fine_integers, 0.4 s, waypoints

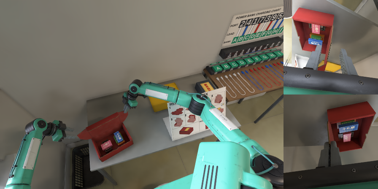R 675 143 998, -12 48 -87, -98 -21 2, 2. L 604 477 1036, 9 -49 -87, 98 21 -2, 39. Base. Camera 89 167 1872, 61 -15 -78, -31 -95 -5
67512,14286,99777,-21532,17451,5816,182,60388,47707,103613,16937,21197,-4751,3943,0,0,0

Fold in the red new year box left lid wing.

67510,14258,99682,-21551,17462,5904,0,60532,46979,102222,16858,21269,-4615,3943,8,0,3
